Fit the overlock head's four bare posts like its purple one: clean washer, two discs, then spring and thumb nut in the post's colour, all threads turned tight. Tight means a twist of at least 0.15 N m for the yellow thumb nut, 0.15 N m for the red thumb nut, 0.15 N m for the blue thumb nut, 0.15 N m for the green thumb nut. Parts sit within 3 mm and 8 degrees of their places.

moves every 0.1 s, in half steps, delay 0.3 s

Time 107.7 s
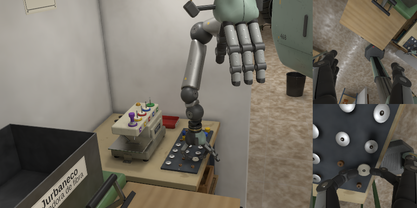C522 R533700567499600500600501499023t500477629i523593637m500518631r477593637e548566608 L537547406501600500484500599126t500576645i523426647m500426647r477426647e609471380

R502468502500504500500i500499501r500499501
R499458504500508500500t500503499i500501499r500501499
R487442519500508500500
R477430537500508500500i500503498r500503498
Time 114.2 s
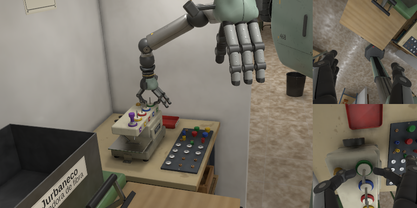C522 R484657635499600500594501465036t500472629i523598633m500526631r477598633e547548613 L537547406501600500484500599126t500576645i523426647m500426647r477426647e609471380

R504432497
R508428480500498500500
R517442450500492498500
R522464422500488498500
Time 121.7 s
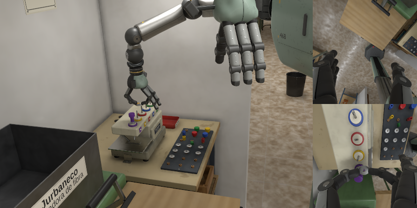C522 R472639593500600500595499468017t500479629i523586641m500515631r477586641e538539605 L537547406501600500484500599126t500576645i523426647m500426647r477426647e609471380

hold
hold
hold
hold
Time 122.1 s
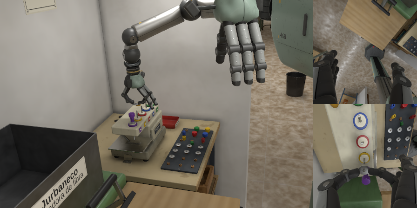C522 R470639595500600500594500465017t500479629i523586641m500515631r477586641e538539604 L537547406501600500484500599126t500576645i523426647m500426647r477426647e609471380

hold
R504498497
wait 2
R504498499
hold
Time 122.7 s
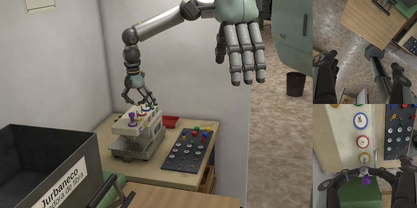C522 R470639594499600500594500465017t500479629i523586641m500515631r477586641e538539604 L537547406501600500484500599126t500576645i523426647m500426647r477426647e609471380

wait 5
R504518499
R504538499
R504534499
R502518500
R502510500
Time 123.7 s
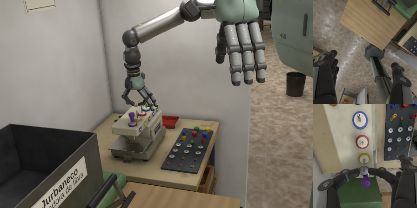C522 R470644595500600500594500465017t500479629i523586641m500515631r477586641e537541603 L537547406501600500484500599126t500576645i523426647m500426647r477426647e609471380

R502508498
R504512497
R504516499
R504518499
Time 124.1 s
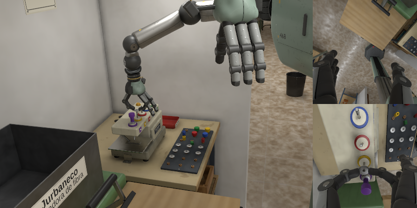C522 R470647595499600500594500465017t500479629i523586641m500515631r477586641e537543602 L537547406501600500484500599126t500576645i523426647m500426647r477426647e609471380

R502518500
R502520500
R504518499t500502499m500497498
R504512499t500501500m500499500
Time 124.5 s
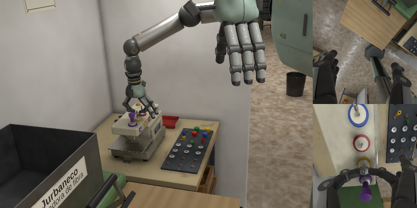C522 R470651595500600500594500465017t500479629i523586641m500515631r477586641e536546600 L537547406501600500484500599126t500576645i523426647m500426647r477426647e609471380

R502508498t500499500m500501500
R504504497
R504502499t500498500m500502500
Rt500496500i500506496m500505500r500506496
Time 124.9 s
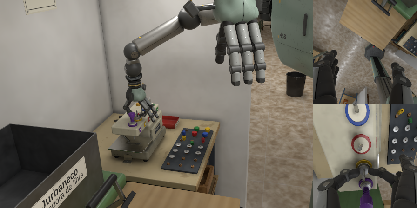C522 R470655595500600500594500465018t500479629i523586641m500515631r477586641e535548599 L537547406501600500484500599126t500576645i523426647m500426647r477426647e609471380

Rt500494500i500511493m500508500r500511493
Rt500496500i500513491r500513491
Rt500498500i500511492r500511492
Ri500507494r500507494
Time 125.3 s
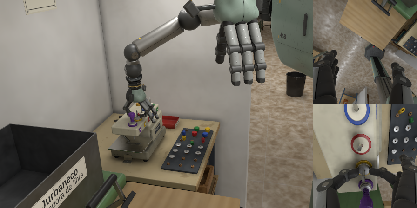C522 R470656595499600500594500465025t500476629i523590638m500519631r477590638e535548599 L537547406501600500484500599126t500576645i523426647m500426647r477426647e609471380

R502488500
R502474500i500503498r500503498
R504454499
R506432499e503462516
